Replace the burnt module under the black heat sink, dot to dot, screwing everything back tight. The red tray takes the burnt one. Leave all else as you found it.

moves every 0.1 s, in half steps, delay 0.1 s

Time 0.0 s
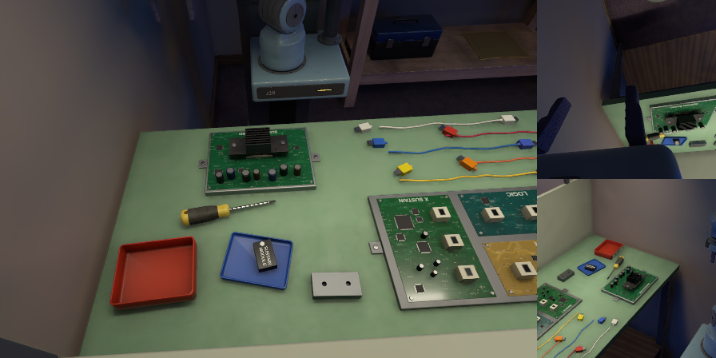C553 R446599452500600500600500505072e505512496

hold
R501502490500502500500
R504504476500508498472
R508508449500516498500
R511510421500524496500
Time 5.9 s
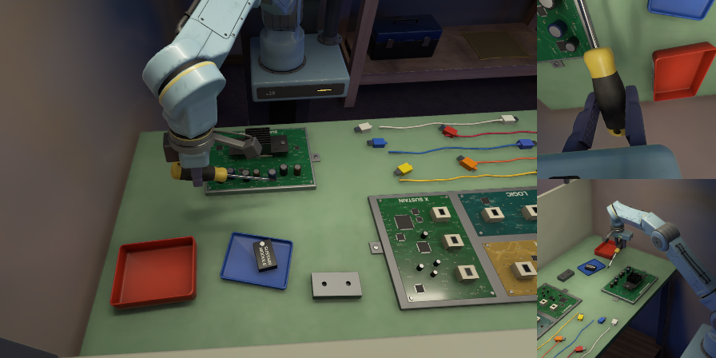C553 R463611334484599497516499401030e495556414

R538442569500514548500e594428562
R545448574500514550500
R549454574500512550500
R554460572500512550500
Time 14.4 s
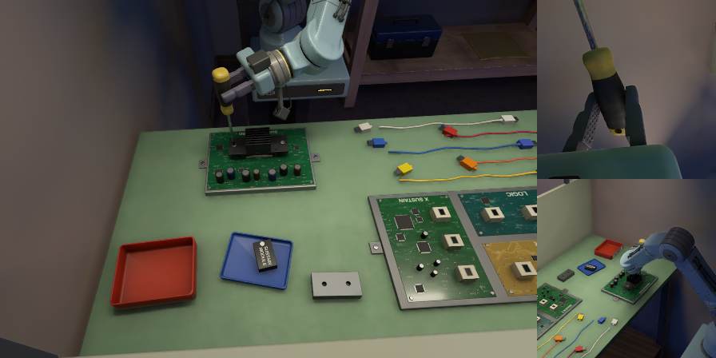C553 R473597370413523456545499411030e541532449

R510510501504456496500
R508510501504456498500e442468527
R510510501504456498500e426468527
R508510501506464497500e434474522
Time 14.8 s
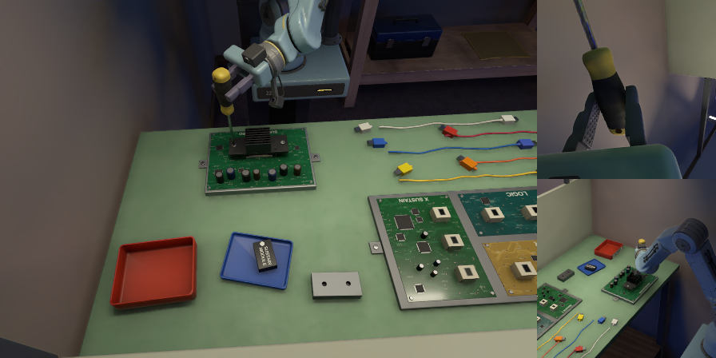C553 R475597370432523430572499430030e532525456

R506510501506476497500e455484514
R504510502504488498500
R502510502504494498500
hold
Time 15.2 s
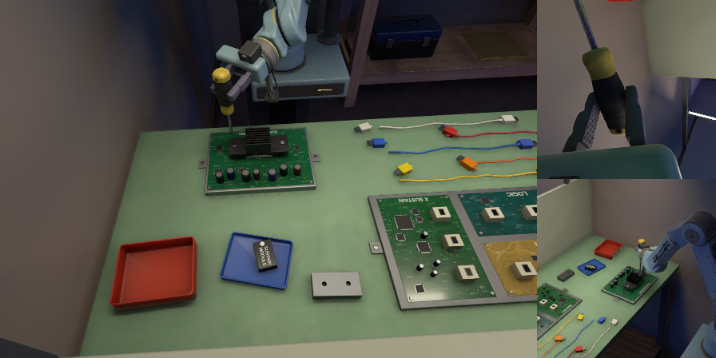C553 R476597370444524421581499442030e522521459

R502510502
hold
R502510500504502498500
R500508500504506498500
R498504498504508498500e496500500
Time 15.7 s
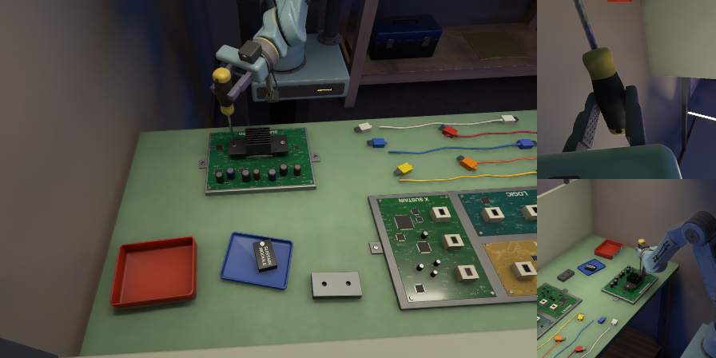C553 R476597370443524421581499441030e522521459

R496498498504512498500
R494484499504516496500
R494470501504518496500
R486466499503524494500
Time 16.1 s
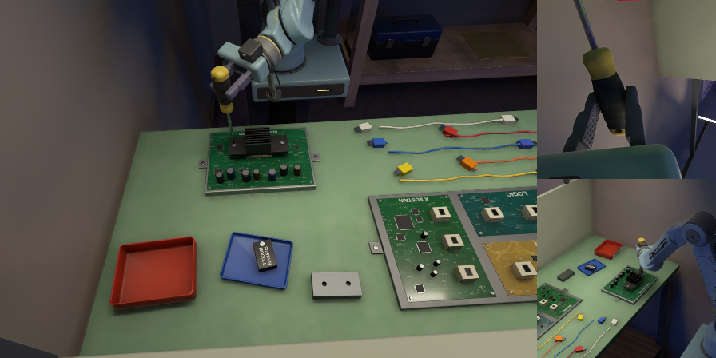C553 R475595370436527428575499434030e522521460

R479470494505532490500e496498502
R477474492507536487500e489500491
R475478492509540485500e484504479
R475482486511542483500e485512467
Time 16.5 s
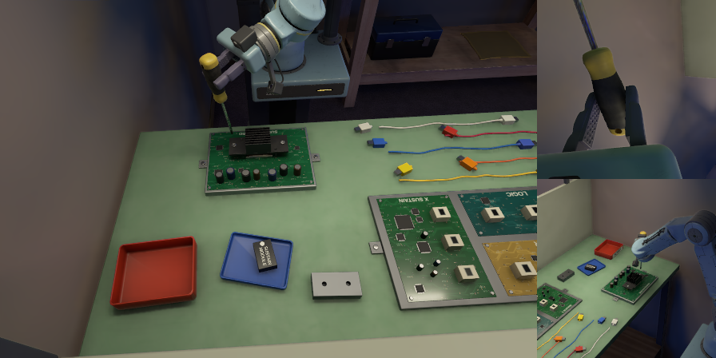C553 R470588369423535446557497418030e521520461

R476494476512544477500e493522448
R481504464514544473500e498534430
R486516451515538469500
R485526447515532463500
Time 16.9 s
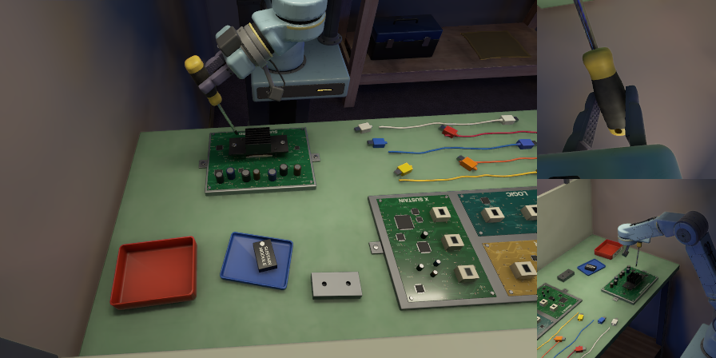C553 R466587362418553477526498403030e519525450

R483534443512520457500
R484542437510504451500
R486550433507496447500
R490556433505492445500
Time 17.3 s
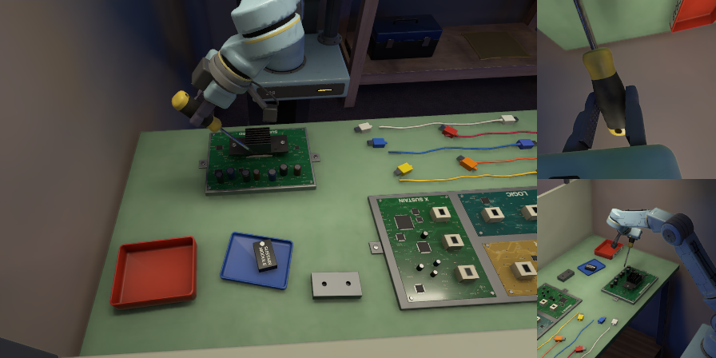C553 R462596349440579492514500401030e511535433

R496562434503490446500
R500568434503490446500
R501578442505492447500
R502590454506492449500
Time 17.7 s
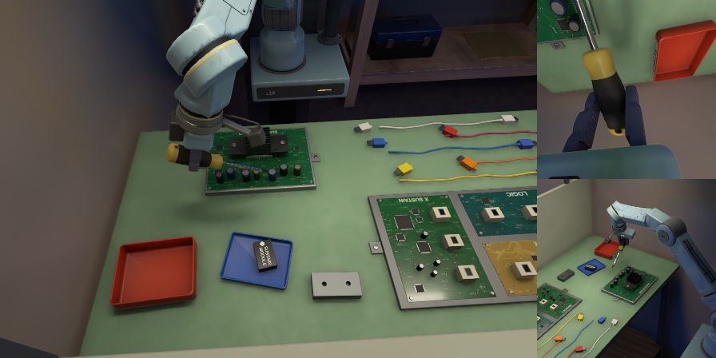C553 R461610335476597492519497402030e495549420

R497602470504492453500
R499606484502494458500
R497596492503496468500
R500572496502496478500
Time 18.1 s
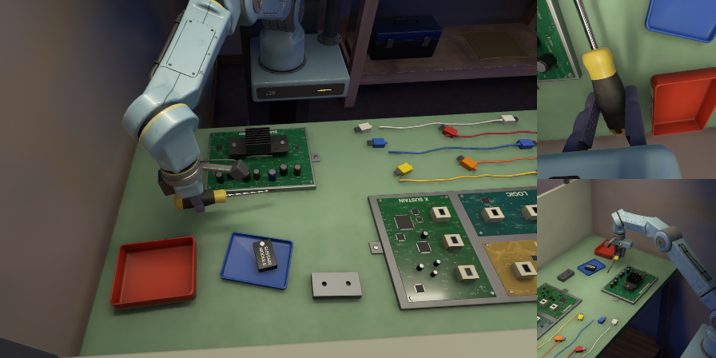C553 R461632329510599495522493403030e480568410

R502550498501498488500
R500530500
R500518502
R498510500
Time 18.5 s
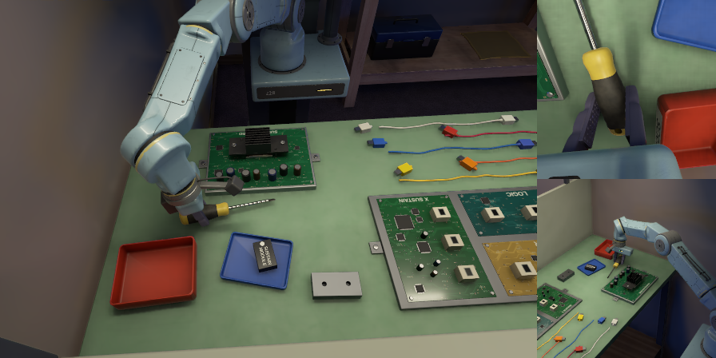C553 R461642329518598496522491403030e476576408

R500506500
R500502500500500500510
R500500500500500500505
R500500498
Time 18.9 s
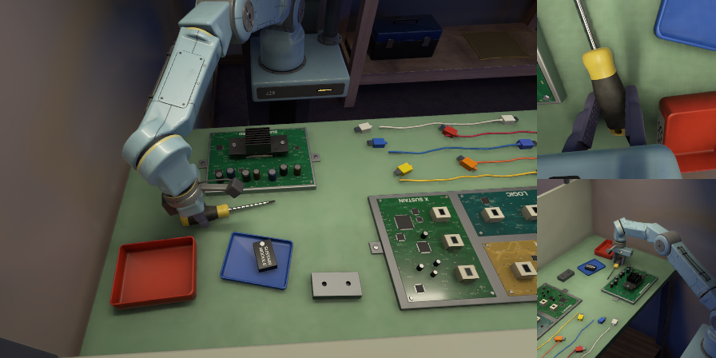C553 R461643329518598496522491403034e475576408

hold
hold
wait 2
R500492500
R500482500
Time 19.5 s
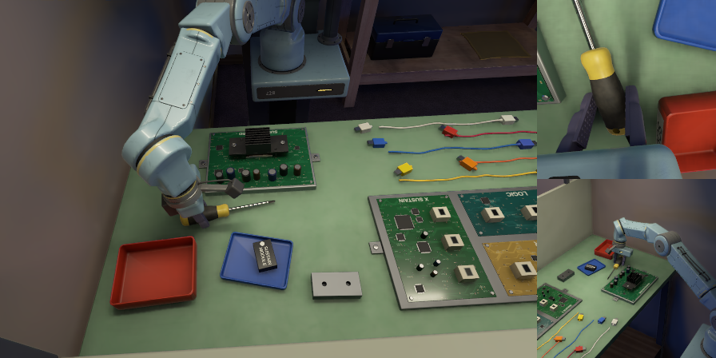C553 R461643329518598496522492403035e475577408

R500466502
R500452500500502500500
R500444500504516500500
R500444502506532501500
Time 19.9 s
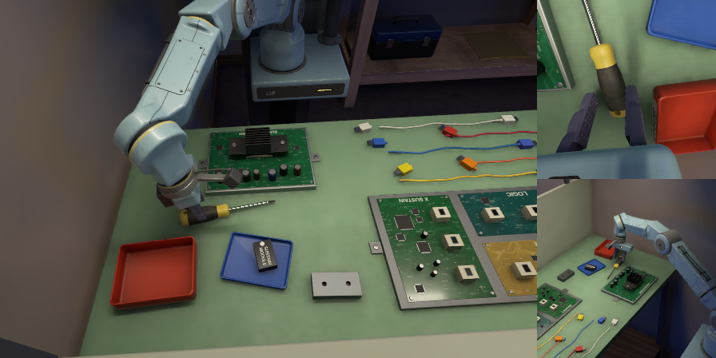C553 R461634329518598495520492402035e476575408

R501446510510552503500
R502456522512568503480e512454519
R507472539512568503500
R511484555508558503500
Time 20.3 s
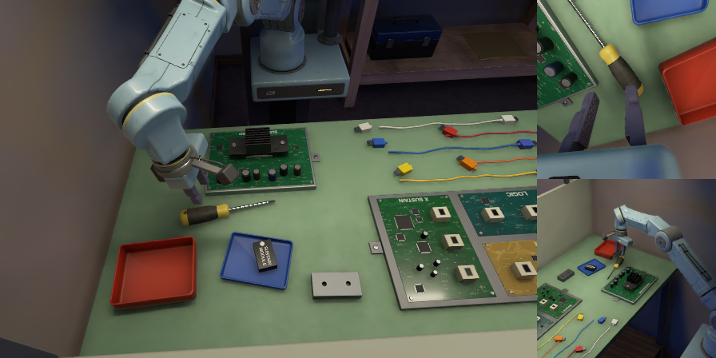C553 R461624332514599497479500402030e479568410

R516490563508554503500
R518494571508556501500
R519496583508560503500
R522498594508566503500
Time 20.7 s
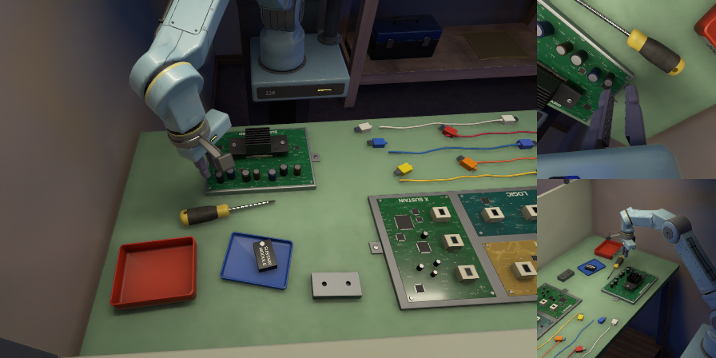C553 R465622346511599497440504420015e485550421

R527504606508576503500
R527512606508580505500
R524520588508584505500
R516528565508586503500
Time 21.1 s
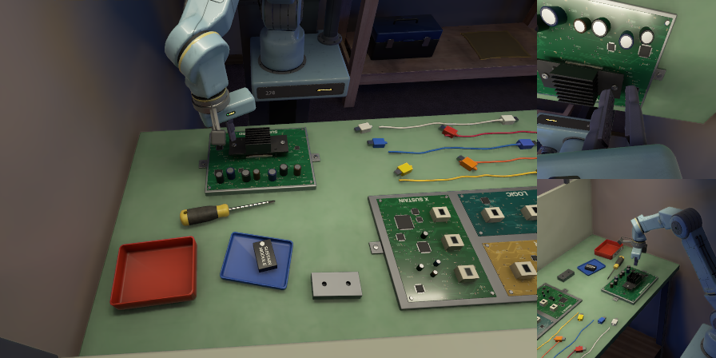C553 R471623368505600498406504466015e496535435

R507536534506582503500
R503540514505576506500
R502536504505560506500e520516480
R500528504502540504500
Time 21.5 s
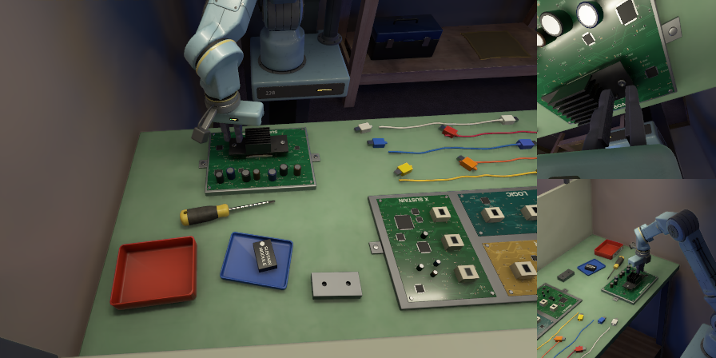C553 R473631375501600500403501525015e504533436

R500516502500520502500
R502508500
hold
hold
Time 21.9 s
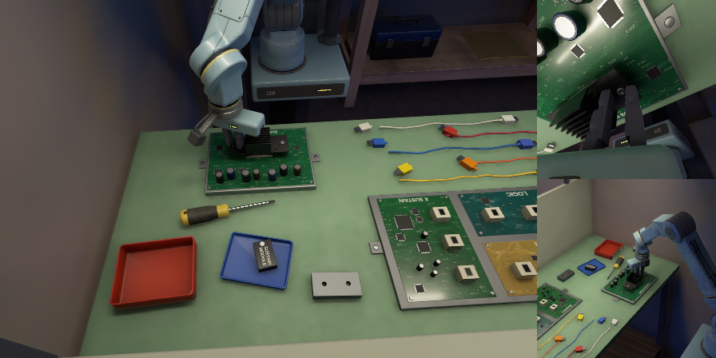C553 R473634375500600500407499538015e506535433

hold
R500502498
R500502496500498500485
R500502496500478500500
R502500498500454500500
R500500498500422500500
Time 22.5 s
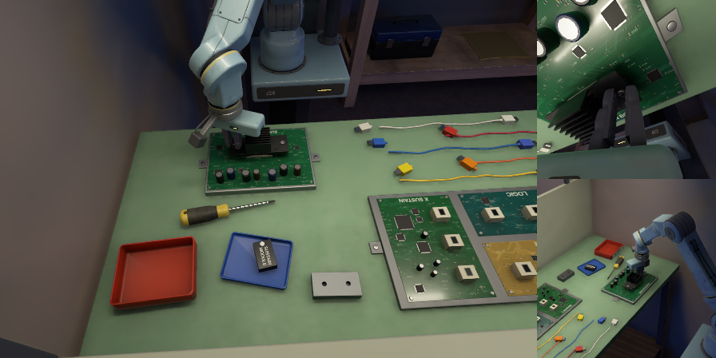C553 R473634375500600500405500531010e505535433

R500500496500396500500
R500500496500384500500
R502500498500382500500
R502500498500384500500
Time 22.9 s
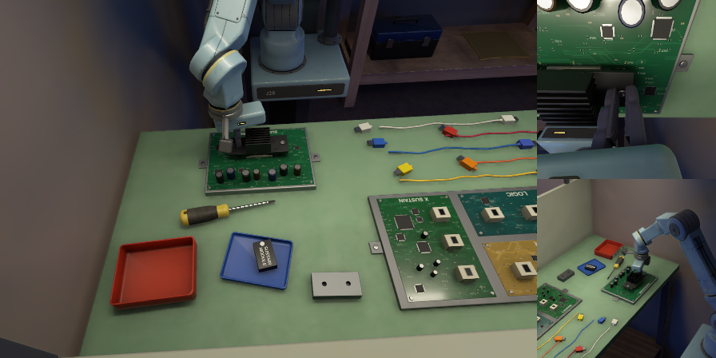C553 R473634374500600500408500462009e499534435

R502500498500384500500e461498509
R502500500500382502500
R504500500500382502500
R502500500502384502500
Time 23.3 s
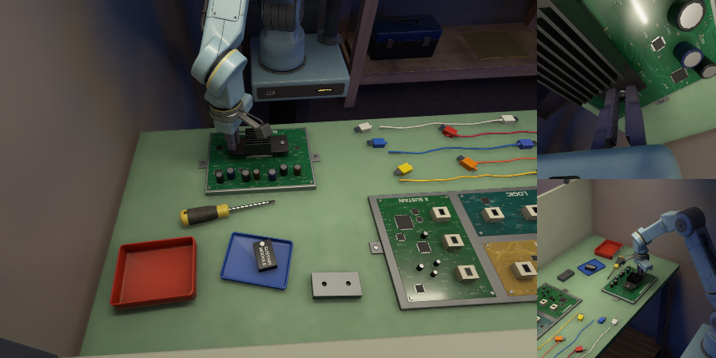C553 R474634373500600500472500404009e491534437

R502500502502384502500e463502509
R502500502500384500500
R502500502500384500500
R500500504500382500500
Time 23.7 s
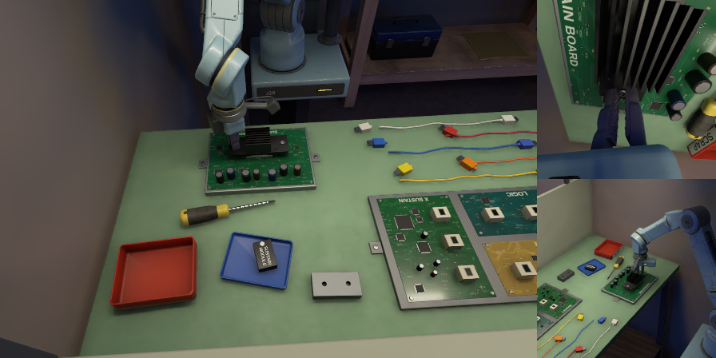C553 R475634374500600500555500417009e483534439

R500500504500384500500
R500500504500388500500
R498500504500390500500
R498500504500388500500e463508509
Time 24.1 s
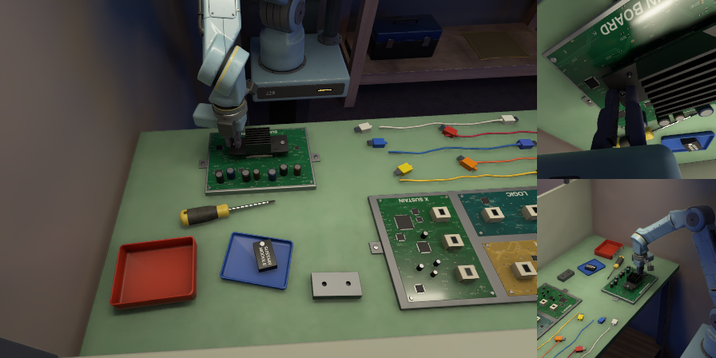C553 R475634374500600501599500489009e477535440

R498500504500388500500
R496502502500386500500
R496502502500388500500
R496502502500390500500
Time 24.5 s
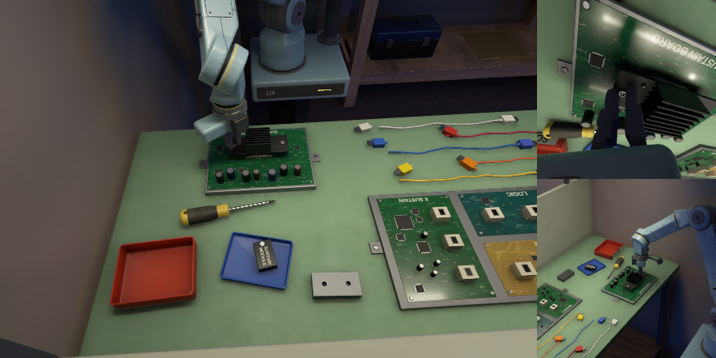C553 R475634375500600501574500567009e469537442

R496502500500394500500e462516507
R496502500500394500500
R496502500500394498500
R496502498502392500500
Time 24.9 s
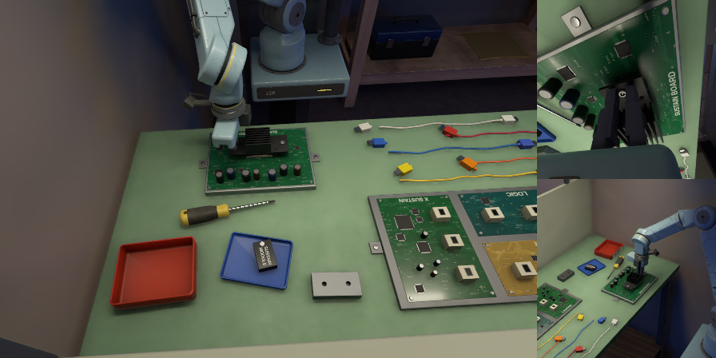C553 R474634376500600500502500600009e462540444

R496502498502394500500
R498502498502400500500e454532502
R498502498500418500500
R498502500500444498500
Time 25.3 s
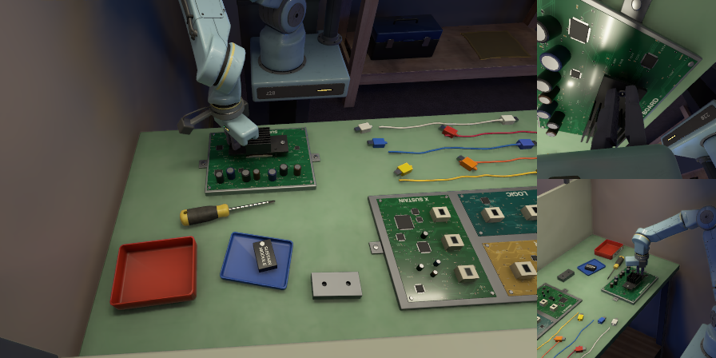C553 R473634375499600500430500571009e455544444

R500502500502470498500
hold
hold
R500502502500504500510
